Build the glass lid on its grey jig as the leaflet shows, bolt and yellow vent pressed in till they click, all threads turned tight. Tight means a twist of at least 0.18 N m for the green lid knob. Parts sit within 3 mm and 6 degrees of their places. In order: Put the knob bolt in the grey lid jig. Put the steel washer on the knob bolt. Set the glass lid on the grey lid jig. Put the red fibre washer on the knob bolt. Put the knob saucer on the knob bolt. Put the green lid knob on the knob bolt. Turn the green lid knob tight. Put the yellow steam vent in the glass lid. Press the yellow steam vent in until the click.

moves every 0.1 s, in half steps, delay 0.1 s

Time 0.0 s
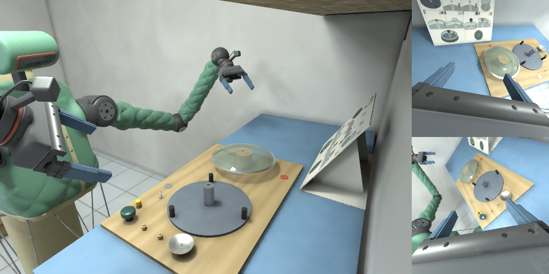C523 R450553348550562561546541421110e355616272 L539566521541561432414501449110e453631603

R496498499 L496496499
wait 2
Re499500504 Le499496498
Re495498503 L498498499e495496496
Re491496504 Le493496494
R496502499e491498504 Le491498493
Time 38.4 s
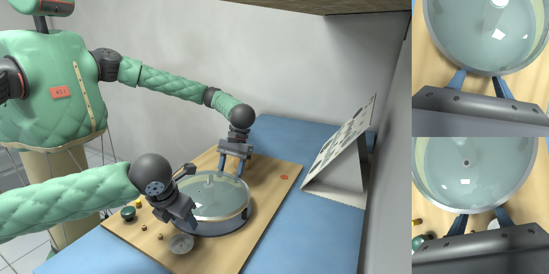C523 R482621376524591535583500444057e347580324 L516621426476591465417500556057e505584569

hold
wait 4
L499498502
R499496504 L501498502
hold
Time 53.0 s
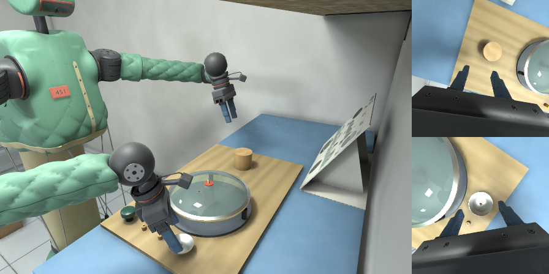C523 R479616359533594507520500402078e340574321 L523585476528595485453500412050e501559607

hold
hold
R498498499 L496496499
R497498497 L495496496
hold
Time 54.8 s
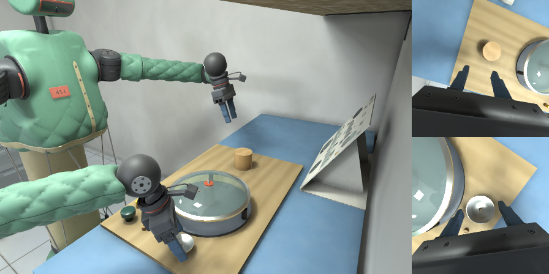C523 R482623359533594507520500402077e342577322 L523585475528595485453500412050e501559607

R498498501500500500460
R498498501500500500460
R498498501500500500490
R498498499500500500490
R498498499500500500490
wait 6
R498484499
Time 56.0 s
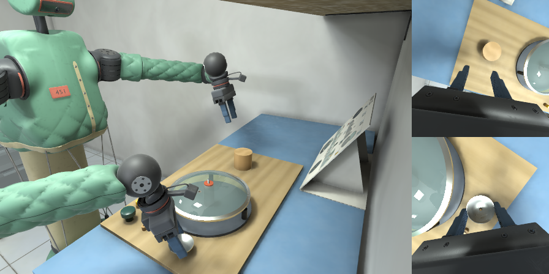C523 R482623359532594507520500402059e342577322 L523585475528595485453500412050e501559607

R498468501
R498440501
R499420504e518466495
R504406514500502500500
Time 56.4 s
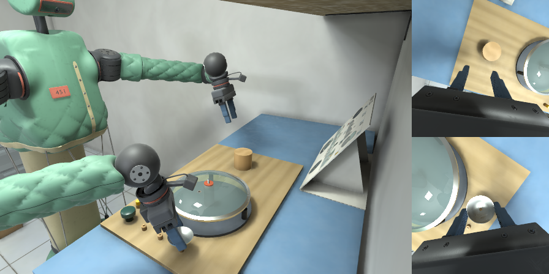C523 R482612359533594507520500402059e343572321 L523585475528595485453500412050e501559607

R510408530500504500500
R520420554500506500500
R531432575500510500500
R540456594500514500500
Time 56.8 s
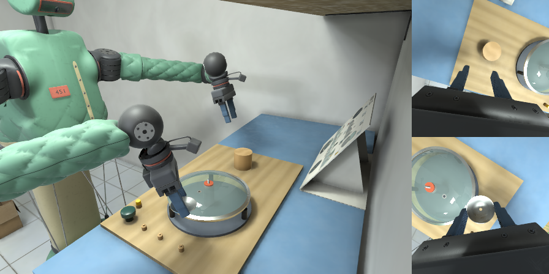C523 R486596370533594505515500401059e352566322 L523585475528595485453500412050e501559607

R544476608500514500500
R546490617500514500500
R544498610500514500500
R532514584500512500500
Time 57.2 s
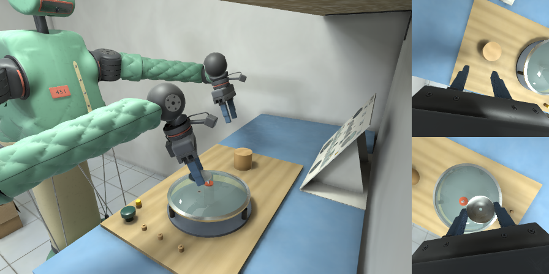C523 R496593393533595502505500400059e371567329 L523585475528595485453500412050e501559607

R521528558502508499500
R508532529502504499500
R500526508
R498514501
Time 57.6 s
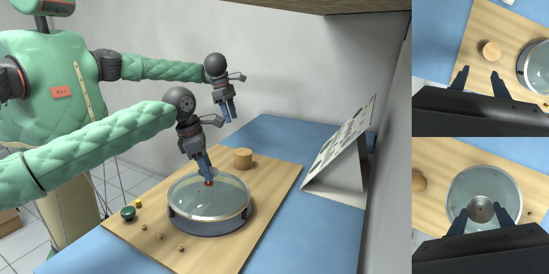C523 R499599400533594501501501400059e377571333 L523585475528595485453500412050e501559607

hold
R498498499
hold
hold
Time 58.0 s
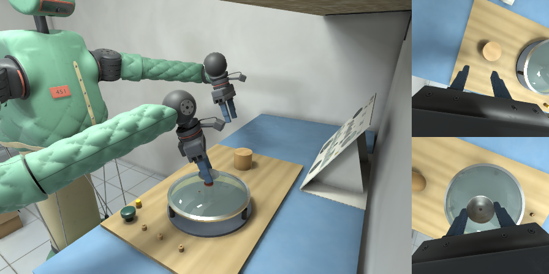C523 R500600401533594501501501400059e377572333 L523585476528595485453500412050e501559607

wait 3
R496500499
R496504499
R496506499
R498504499
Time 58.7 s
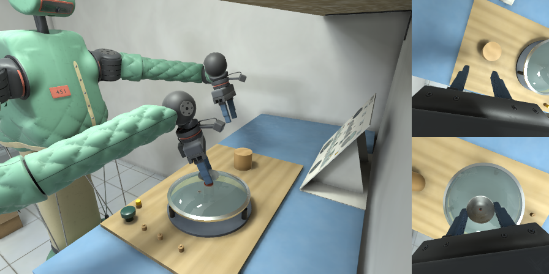C523 R499601400533594501501501400059e376572333 L523585475528595485453500412050e501559607

R498502499
R498502501
hold
R496498499
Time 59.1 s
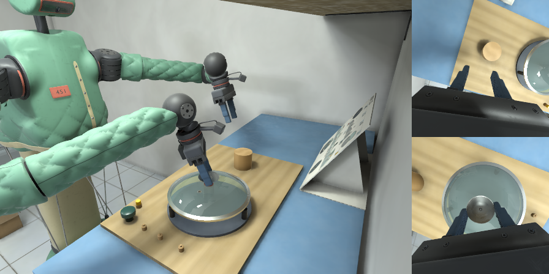C523 R500603401533594501501501400059e376573333 L523585475528595485453500412050e501559607

hold
hold
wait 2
R498502501
R498508501
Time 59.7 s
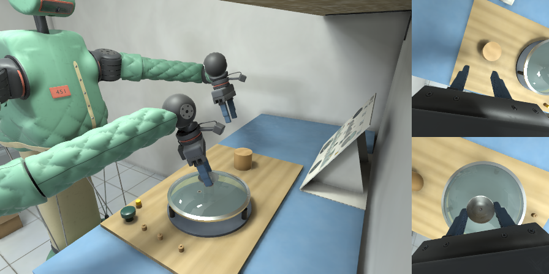C523 R499603400533594501501501400059e376573333 L523585475528595485453500412050e501559607

R498510499
R498508499
hold
R496498499500500500513
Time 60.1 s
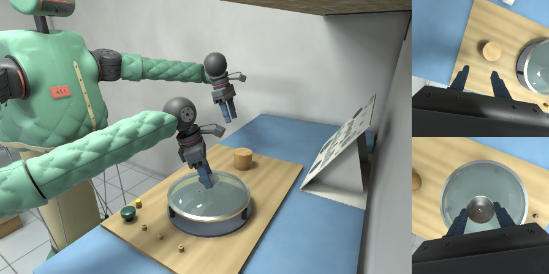C523 R500605401533594501501501400059e376574334 L523585475528595485453500412050e501559607

R496496499
hold
hold
hold
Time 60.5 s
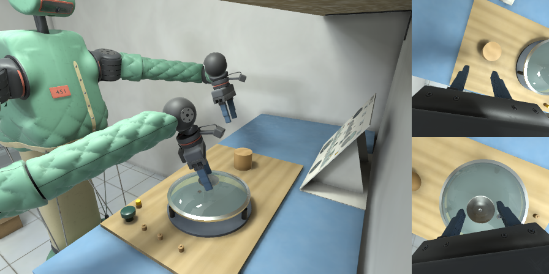C523 R499605400533594501501501400072e376574334 L523585475528595485453500412050e501559607

hold
R498484499
R496470501
R482462497498492501500
R465462492496482505497
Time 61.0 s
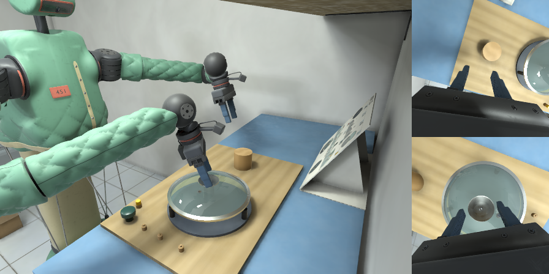C523 R498601400532595501503500400072e376572333 L523585475528595485453500412050e501559607

R439478487493466509500
R414494482492452512500
R396502479490442514497
R390502477489436516495
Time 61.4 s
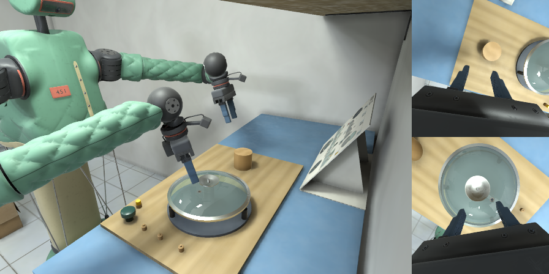C523 R482599397524597504534496406066e365567327 L523585475528595485453500412050e501559607

R388504476489434518500e437478472
R390504477489436518500e439476474
R387502474489436518500e434476475
R389504475489436516496
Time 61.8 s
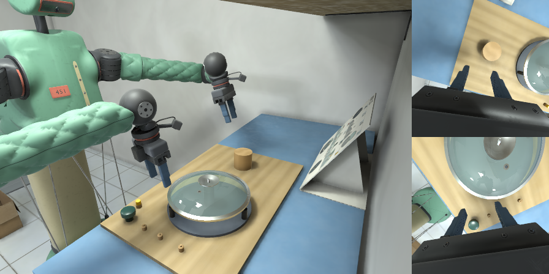C523 R460600392510599504574495432064e350562320 L523585476528595485453500412050e501559607

R403516476492444514500
R416530480492452514500
R444548486495468511500
R471560494496484505500
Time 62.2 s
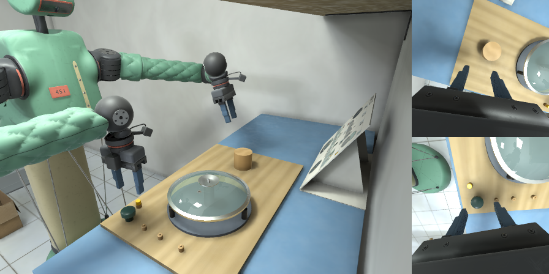C523 R443606388501600500592499461060e338561318 L523585475528595485453500412050e501559607

R488554497499494502500
R494538498
R496518499
R498504501
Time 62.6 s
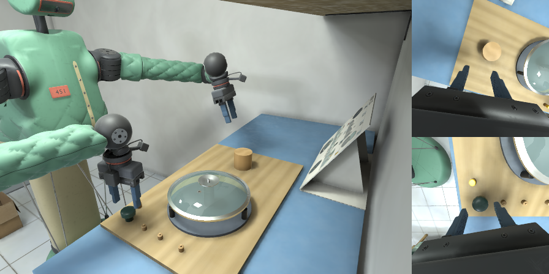C523 R441615388500600500593500464060e336565318 L523585475528595485453500412050e501559607

hold
hold
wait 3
R498506499
R498518499
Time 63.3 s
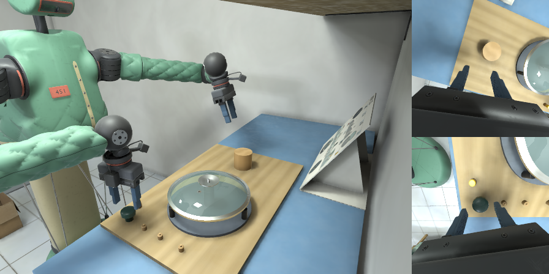C523 R441615388500600500593500464060e336565318 L523585475528595485453500412050e501559607

R498530499
R496534499
R496528501
R498516499
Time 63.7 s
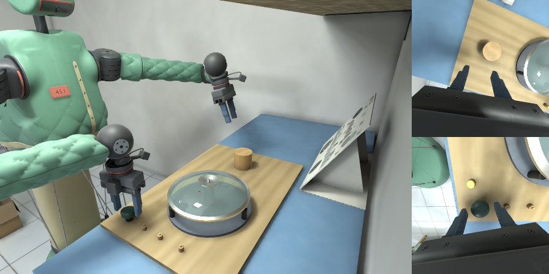C523 R441622388500600500593500464060e336568319 L523585475528595485453500412050e501559607

R498506499
R498502501
hold
R498498501500500500476
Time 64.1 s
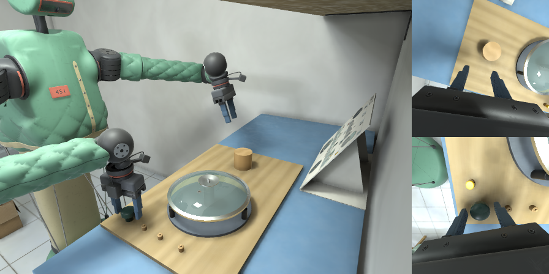C523 R441624388500600500593500464060e336569319 L523585475528595485453500412050e501559607

hold
hold
hold
hold
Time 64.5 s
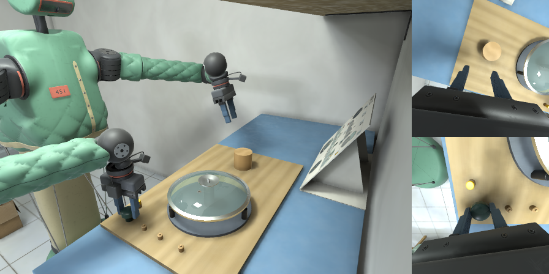C523 R441624388500600500593500464040e336569319 L523585475528595485453500412050e501559607

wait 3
R498484499
R498466499
R500442500500498500500e512474495
R501422502500496500500
R505406504500492500500
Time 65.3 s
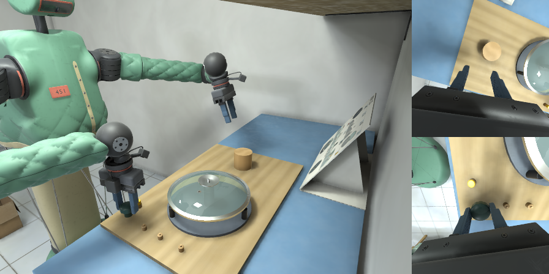C523 R442615388500600500594500465040e337564318 L523585475528595485453500412050e501559607

R512400503500486500500
R524406505500476500500
R537416508500462500500
R554444515500444500500
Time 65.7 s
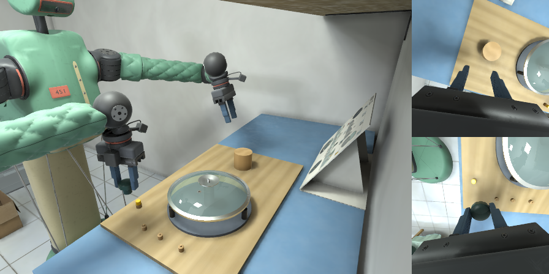C523 R445596388500600500598500478040e344556318 L523585475528595485453500412050e501559607

R570468518500426500500
R580488519500416500500e587492525
R582494519498414499500
R582498519499412498500
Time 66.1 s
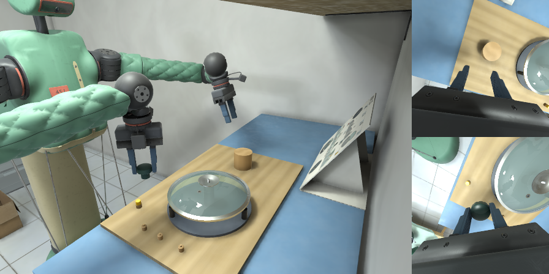C523 R461590392499600500595501531040e360553322 L523585475528595485453500412050e501559607

R582498519501412498500
R582496519501412498500
R582496519500412500500
R578498518500416500500
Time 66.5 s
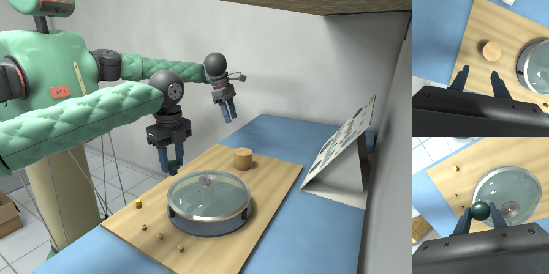C523 R479590396499600500557500582040e376552329 L523585475528595485453500412050e501559607

R574498517501420498500
R565496514501428498500
R555498511501440498500
R537514508499458498500
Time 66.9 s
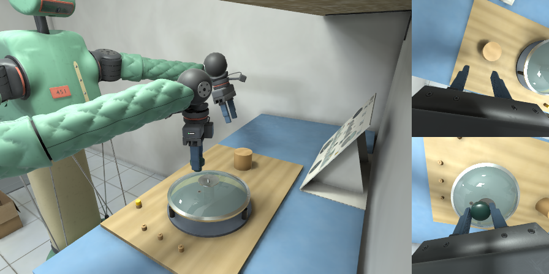C523 R494590400499600500506500600040e388551336 L523585475528595485453500412050e501559607

R522530504499474498500
R508534502500488500500
R500528500500496500500
R498514499
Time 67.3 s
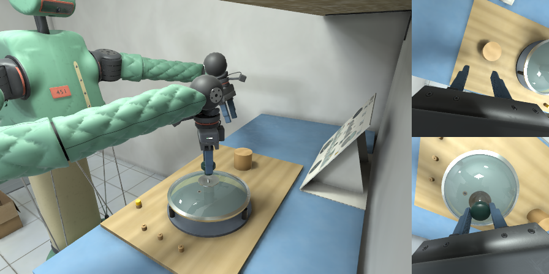C523 R499596401500600500489500599040e390553337 L523585475528595485453500412050e501559607

hold
hold
hold
hold
hold
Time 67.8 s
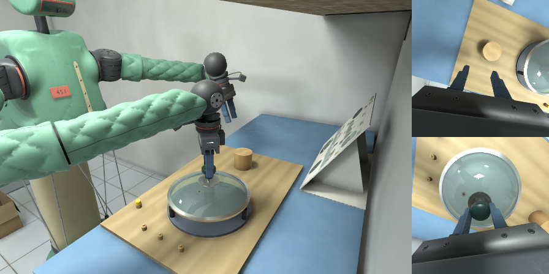C523 R499598401500600499489501599040e390553337 L523585475528595485453500412050e501559607

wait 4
R496502499
R494506498
R494508498
R496506499
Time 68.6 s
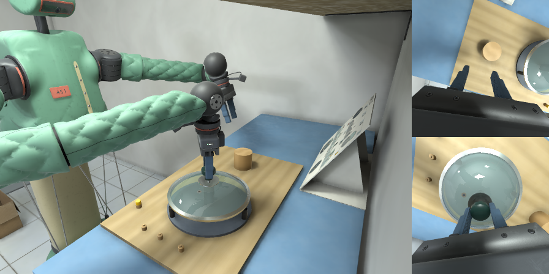C523 R499599400500600499489501599040e390554337 L523585475528595485453500412050e501559607

R498506499
R498504499
R498504501
R496504501
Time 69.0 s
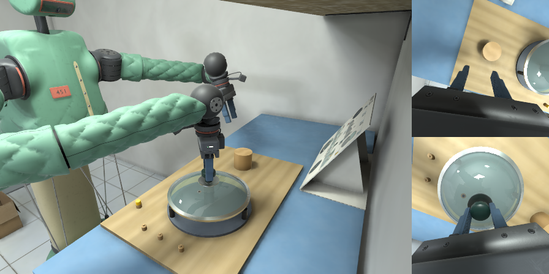C523 R499601401500600499489501599040e390555337 L523585475528595485453500412050e501559607

R496502499
hold
hold
R498500499500504500490
R498500499500514500500
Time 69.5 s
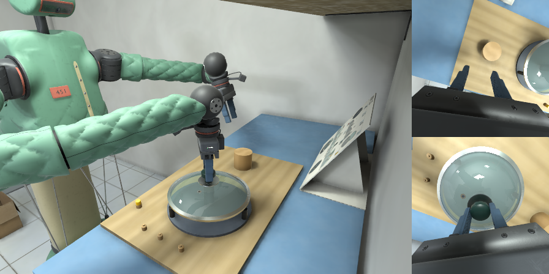C523 R499601401500600499489501599040e390555337 L523585476528595485453500412050e501559607

R498500499500548500500
R498500499500586500500
R498500499501604498500
R498500499501610498500
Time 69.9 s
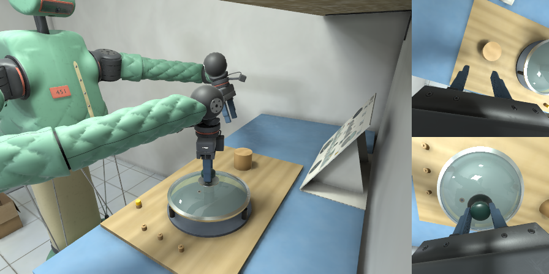C523 R499601401499600500530500595040e390557338 L523585476528595485453500412050e501559607

R498500499500612500500
R498500499500610500500
R498500499498612499500
R496500499498612499500
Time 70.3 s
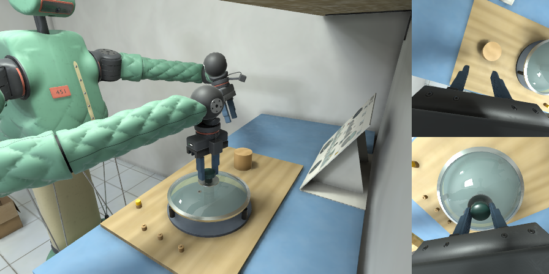C523 R499601401500600500589500546040e390560338 L523585476528595485453500412050e501559607

R496500499499612498500
R496500499501610498500
R496500499500610500500
R496500499500612500500
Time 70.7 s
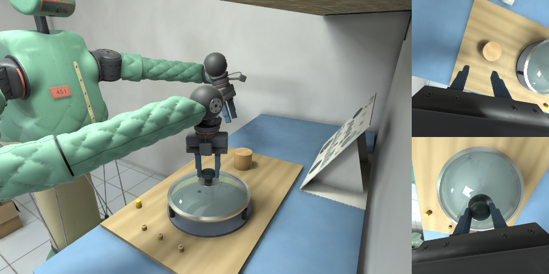C523 R499601401500600500595500468040e390563339 L523585476528595485453500412050e501559607

R496500499500610500500
R496500499500608500500
R496500499500610500500
R496500499498610499500
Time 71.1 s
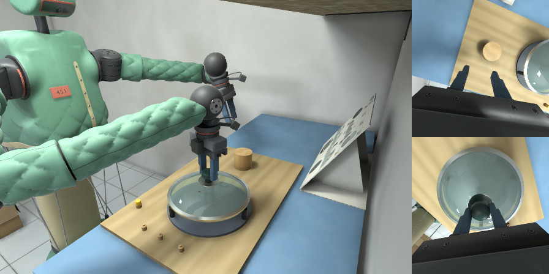C523 R499601401500600500544500410040e390567340 L523585476528595485453500412050e501559607

R496500499498608499500
R496500499500608500500
R496500499500610500500e510534517
R496500499500612500500
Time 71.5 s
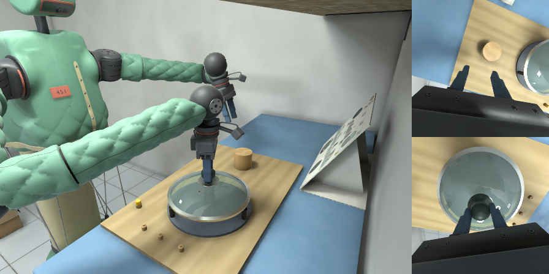C523 R499601401500600500468500405040e390572341 L523585475528595485453500412050e501559607

R496500499500610500500
R496500499500608500500
R496500499500610500500
R496500499499610502500
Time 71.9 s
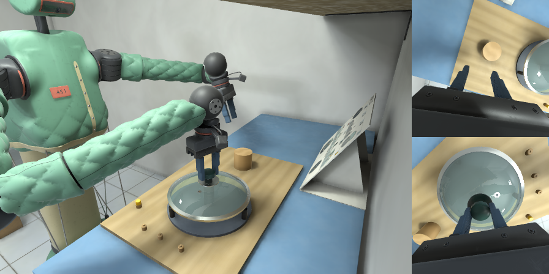C523 R499601400500600500410500456040e390577343 L523585476528595485453500412050e501559607

R496500501499612502500
R496500501498612499500e512536524
R496500501500610500500
R496498499500604500500
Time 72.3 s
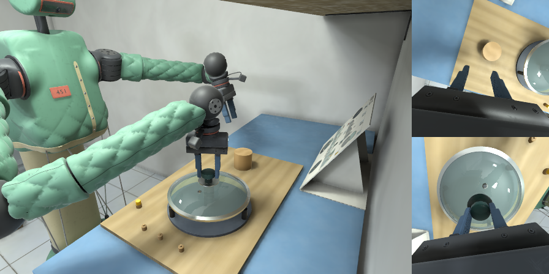C523 R499601400500600499406501533040e391584347 L523585475528595485453500412050e501559607

R498498499500566500500
hold
hold
hold
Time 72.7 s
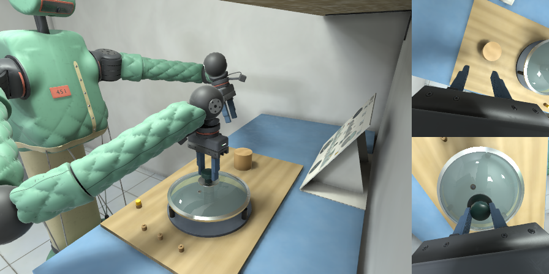C523 R499601400500600499425500566040e391586348 L523585475528595485453500412050e501559607

R498498499500498500510
R498498499500488500500e504476493
R498498499500452500500e501456482
R496496499501414498500
R496498501502394501500
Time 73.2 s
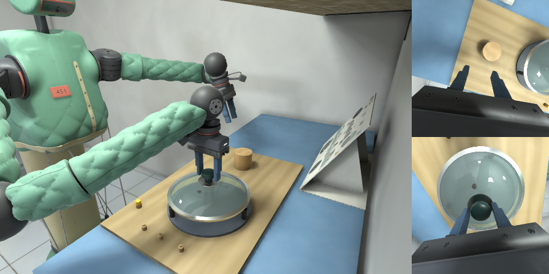C523 R499602400500600499412500547050e391579345 L523585475528595485453500412050e501559607

R496496499500392500500
R498496501500386500500
R498496501500388500500
R498496499502390501500
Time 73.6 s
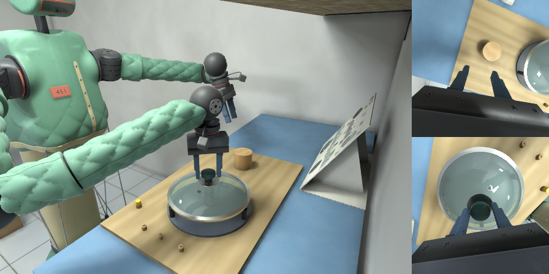C523 R499602401500600499405499469050e390573342 L523585475528595485453500412050e501559607

R496496499502386501500
R496498499500386500500
R498496499500386500500
R498496499500386500500
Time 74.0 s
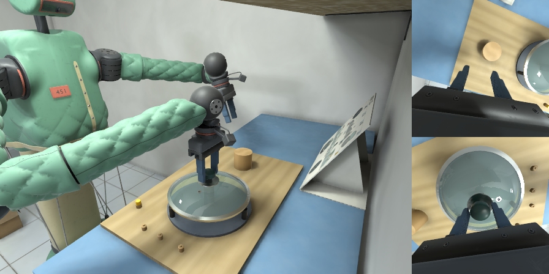C523 R499602401500600499457499410050e390568340 L523585475528595485453500412050e501559607

R498498499500386500500
R496496499502390501500
R496496501502390501500
R498496499500388500500
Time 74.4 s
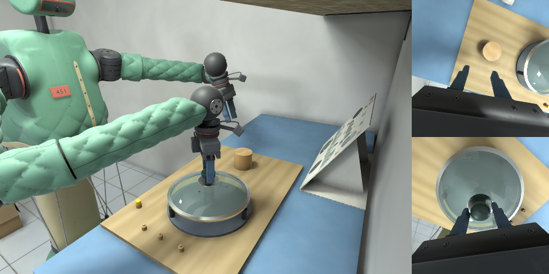C523 R499602400499600499536500407050e390563339 L523585475528595485453500412050e501559607

R498496499500388500500
R496498499500386500500
R496498499502390501500
R498496499502388501500
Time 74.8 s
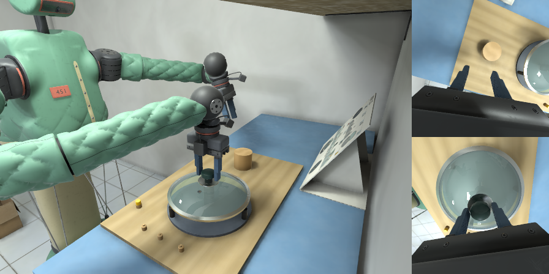C523 R499602401500600499593500463050e390559338 L523585475528595485453500412050e501559607

R498496499500388500500
R498496501500386500500
R496498501500386500500
R496498499500388500500
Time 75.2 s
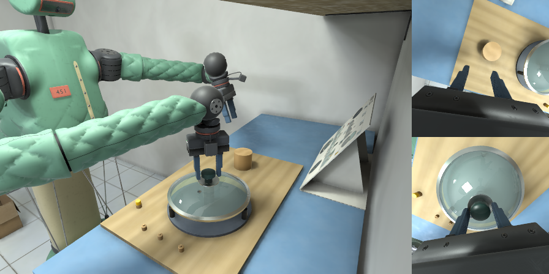C523 R499601401500600499590501543050e390556338 L523585475528595485453500412050e501559607

R499496498500388500500
R498496499502390501500
R496498499500388500500
R496498499500388500500
